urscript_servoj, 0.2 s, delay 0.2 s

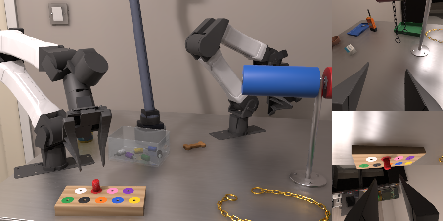R joints 30 -52 153 36 112 24, 254 -243 79, 73 -1 -68, 4 100 3, 46. L joints -90 -42 156 62 24 71, 233 383 149, 91 3 -41, -14 -92 -38, 75. Camera 891 -370 379, -87 41 -28, 43 90 0
servoj([0.5170, -0.9124, 2.6671, 0.6356, 1.9498, 0.4135]) # right
rq_move(99) # right
servoj([-1.5641, -0.7380, 2.7279, 1.0740, 0.4218, 1.2321]) # left
rq_move(0) # left

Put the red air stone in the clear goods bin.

servoj([0.4770, -0.8296, 2.7775, 0.4212, 1.9154, 0.3415]) # right
